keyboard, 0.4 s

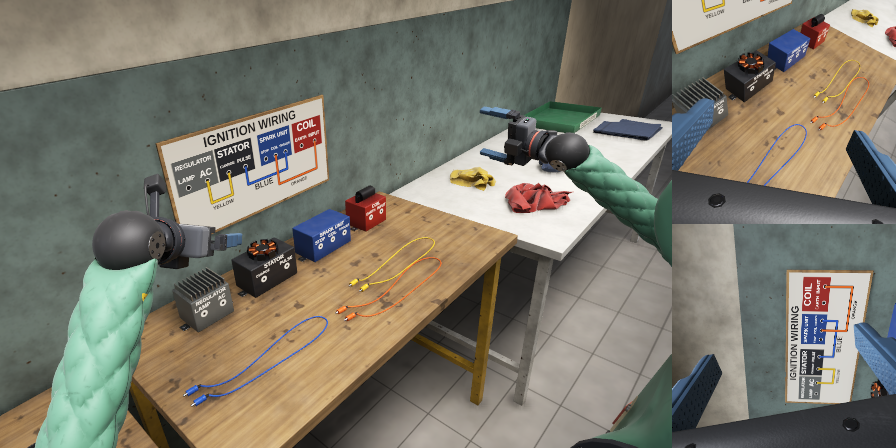R 363 377 1153, -68 -4 73, 14 97 19, 110. L -256 394 709, 18 46 87, 98 4 -22, 110. Camera 830, -3 47 88, 100 6 0

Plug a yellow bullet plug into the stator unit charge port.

R> a55 r2 w28 k5 q7 j15
